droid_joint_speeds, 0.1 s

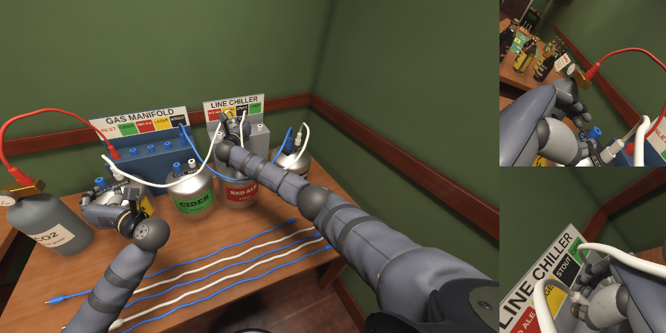R joints 58 9 -56 58 -32 -67 163, 817 -148 294, 97 16 -19, 17 -98 5, 11, tips 14 32 125, 24 58 126, 6 59 125, -10 43 56, -22 42 51. L joints 19 22 -37 115 -58 -96 144, 561 271 282, 97 20 -17, 17 -98 -14, 23, tips 15 -28 124, 24 -66 125, 6 -65 125, -10 -40 66, -21 -39 59. Torso joints 705. Base. Camera 130 -22 682, 71 -20 -68, -27 -96 0

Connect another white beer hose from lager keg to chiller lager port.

[-0.03, -0.01, -0.01, -0.03, -0.04, 0.02, 0.04, 1.00, 0.000, 0.000, 0.000, 0.000, 0.000, 0.000, 0.000, 0.000, 0.000, 0.000, 0.000, 0.000, 0.000, 0.000, 0.000, 0.00, 0.00, 0.00, 0.01, 0.00, 0.00, 0.00, 0.76, 0.000, 0.000, 0.000, 0.000, 0.000, 0.000, 0.000, 0.000, 0.000, 0.000, 0.000, 0.000, 0.000, 0.000, 0.000, 0.000, 0.000, 0.000, 0.00]
